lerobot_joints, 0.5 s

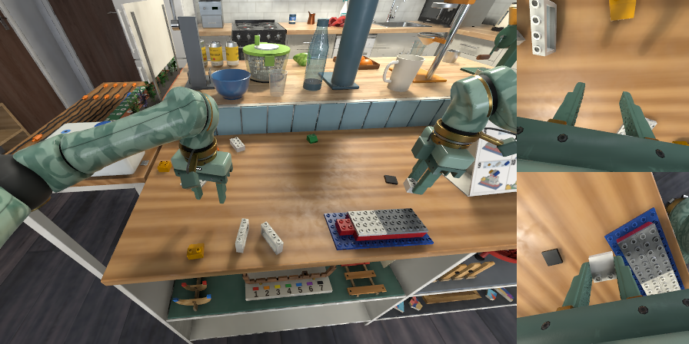R joints 110 43 -93 78 -122 110 -87, 615 -296 91, 0 0 -100, -100 7 0, 30. L joints 89 40 -69 108 128 -131 -70, 512 183 68, 0 0 -100, 3 100 0, 48. Torso joints 196. Base. Head 10 42. Camera 215 14 435, 73 13 -67, 17 -98 0
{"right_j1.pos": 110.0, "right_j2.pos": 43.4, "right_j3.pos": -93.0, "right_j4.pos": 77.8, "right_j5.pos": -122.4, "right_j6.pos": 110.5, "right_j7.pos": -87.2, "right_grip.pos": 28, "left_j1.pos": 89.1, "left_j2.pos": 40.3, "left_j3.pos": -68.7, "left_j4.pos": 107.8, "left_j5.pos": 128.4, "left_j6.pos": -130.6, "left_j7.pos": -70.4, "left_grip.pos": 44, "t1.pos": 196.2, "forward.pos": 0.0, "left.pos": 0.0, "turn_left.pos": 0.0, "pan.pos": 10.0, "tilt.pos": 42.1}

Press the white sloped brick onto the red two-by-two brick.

{"right_j1.pos": 106.2, "right_j2.pos": 43.3, "right_j3.pos": -86.7, "right_j4.pos": 87.8, "right_j5.pos": -127.1, "right_j6.pos": 114.6, "right_j7.pos": -38.5, "right_grip.pos": 0, "left_j1.pos": 89.1, "left_j2.pos": 40.3, "left_j3.pos": -68.7, "left_j4.pos": 107.8, "left_j5.pos": 128.4, "left_j6.pos": -130.6, "left_j7.pos": -70.3, "left_grip.pos": 44, "t1.pos": 196.2, "forward.pos": -0.1, "left.pos": 0.1, "turn_left.pos": 0.0, "pan.pos": 10.0, "tilt.pos": 42.1}
